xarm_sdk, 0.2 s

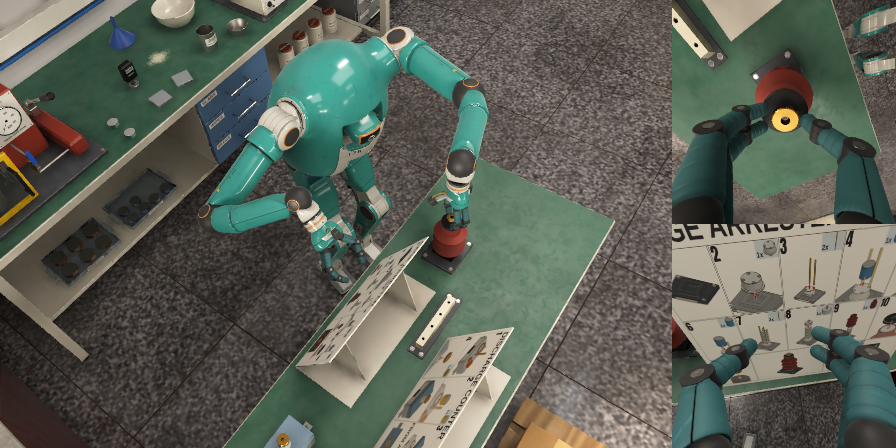R 494 -366 195, 76 7 -65, 10 -100 1, 59, tips 0 -39 145, 12 38 147, -12 37 146. L 563 -47 187, -1 1 -100, -92 39 2, 35, tips 0 27 146, 12 -25 147, -12 -26 147. Base. Camera 1122 -833 1531, -47 33 -82, 66 75 -8
right.set_servo_cartesian([493.8, -366.2, 195.3, 179.3, -49.5, 6.2])
right.set_gripper_position(400)
right.move_thumb(0.0, -38.8, 145.4)
right.move_index(11.5, 37.8, 146.6)
right.move_middle(-11.5, 37.5, 146.2)
left.set_servo_cartesian([562.7, -46.8, 187.4, 179.0, 0.3, -113.2])
left.set_gripper_position(239)
left.move_thumb(0.0, 27.0, 145.8)
left.move_index(11.5, -25.2, 146.7)
left.move_middle(-11.5, -25.8, 147.2)
base.move(0.0, 0.0, 0.0)

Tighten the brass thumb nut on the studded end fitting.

right.set_servo_cartesian([493.8, -366.2, 195.4, 179.3, -49.5, 6.2])
right.set_gripper_position(404)
right.move_thumb(0.0, -39.2, 145.3)
right.move_index(11.5, 38.1, 146.6)
right.move_middle(-11.5, 38.3, 146.3)
left.set_servo_cartesian([562.8, -46.9, 187.6, 179.5, 0.5, -85.9])
left.set_gripper_position(240)
left.move_thumb(0.0, 28.0, 145.8)
left.move_index(11.5, -25.3, 146.6)
left.move_middle(-11.5, -26.4, 147.1)
base.move(0.1, 0.0, 0.0)
